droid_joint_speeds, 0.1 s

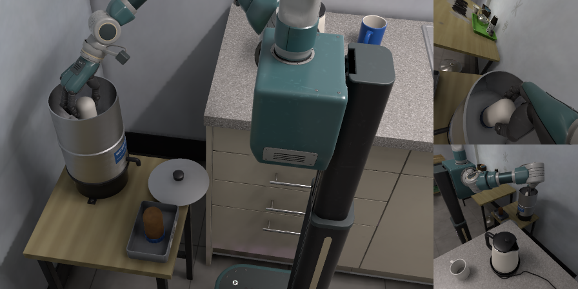R joints 112 47 -136 98 117 -23 -22, 567 -149 292, 1 -1 -100, 62 79 0, 43, tips 15 16 124, 24 76 125, 6 73 125, -10 43 56, -22 42 50. Torso joints 770. Base. Camera 84 771 1189, 9 -68 -72, -99 -15 2

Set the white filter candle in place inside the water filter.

[0.23, -0.13, -0.29, 0.23, -1.44, 0.24, 2.10, 0.71, 0.000, 0.000, 0.000, 0.000, 0.000, 0.000, 0.000, 0.000, 0.000, 0.000, 0.000, 0.000, 0.000, 0.000, 0.000, -0.017, 0.000, 0.000, 0.00]
